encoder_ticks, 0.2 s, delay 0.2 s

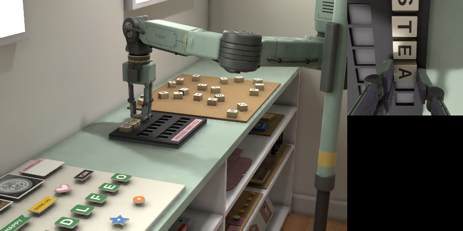R joints -98 97 88 91 83 91 62, 562 438 46, 0 0 -100, 82 58 0, 29. Torso joints 554. Base. Camera -855 1239 547, 80 -52 -30, -54 -84 0
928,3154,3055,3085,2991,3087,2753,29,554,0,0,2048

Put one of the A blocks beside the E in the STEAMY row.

928,3148,3061,3088,2997,3081,2752,0,554,0,0,2048
